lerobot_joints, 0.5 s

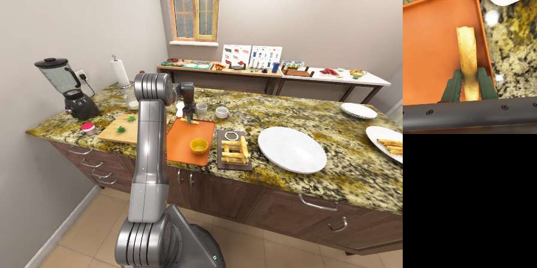R joints 43 56 50 0 75 -70, 499 -499 92, -1 0 -100, 45 -89 0, 25. Torso joints 435. Base. Head -42 42. Camera -106 -58 643, 55 -50 -67, -67 -74 0
{"j1.pos": 43.0, "j2.pos": 55.5, "j3.pos": 49.6, "j4.pos": -0.1, "j5.pos": 75.0, "j6.pos": -69.5, "grip.pos": 23, "t1.pos": 434.7, "forward.pos": 0.0, "left.pos": 0.0, "turn_left.pos": 0.0, "pan.pos": -41.9, "tilt.pos": 42.0}

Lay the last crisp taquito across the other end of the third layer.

{"j1.pos": 42.9, "j2.pos": 54.3, "j3.pos": 48.5, "j4.pos": -0.1, "j5.pos": 77.4, "j6.pos": -69.5, "grip.pos": 22, "t1.pos": 434.7, "forward.pos": -0.2, "left.pos": -0.1, "turn_left.pos": 0.0, "pan.pos": -41.9, "tilt.pos": 42.0}
